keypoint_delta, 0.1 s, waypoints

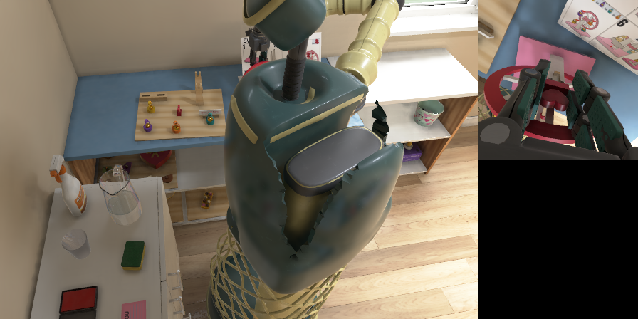R 113 972 1417, 0 100 0, 92 0 40, 32. Base. Camera 1230, 2 76 65, 100 -3 0

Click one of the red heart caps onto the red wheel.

R500500501529499511472499485 B500500500
